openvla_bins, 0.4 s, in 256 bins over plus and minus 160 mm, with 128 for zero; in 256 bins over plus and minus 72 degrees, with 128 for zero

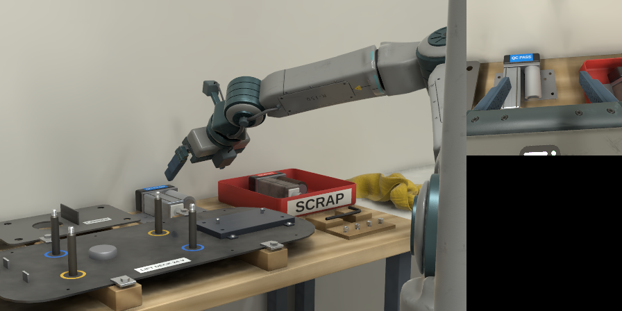R -70 23 1459, -41 51 76, 81 -18 56, 108. Camera 1192, 0 -98 -19

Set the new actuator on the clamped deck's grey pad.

102 136 113 124 125 132 251
